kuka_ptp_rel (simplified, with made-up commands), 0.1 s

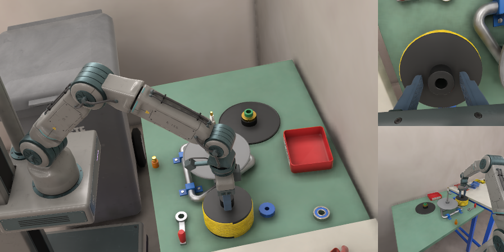R joints 27 36 6 83 -4 61 -21, 593 -227 99, 0 0 -100, -2 100 0, 56. Torso joints 385. Camera 591 -1305 1379, -5 73 -68, 99 -5 -12

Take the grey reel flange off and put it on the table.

PTP_REL {A1 0.01, A2 -0.32, A3 0.02, A4 -0.32, A5 0.04, A6 0.63, A7 -0.03}
